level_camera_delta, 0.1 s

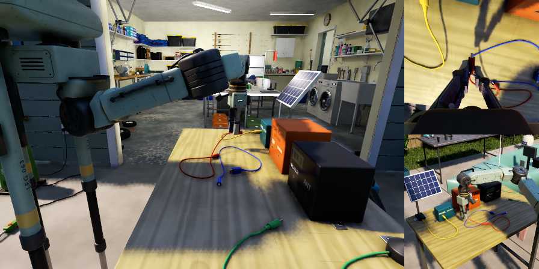R 132 239 844, -1 100 0, 13 0 -99, 11. Base. Camera 1118, 0 29 96, 100 -1 0

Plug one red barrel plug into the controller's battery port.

R543511525500516499489 B500500500
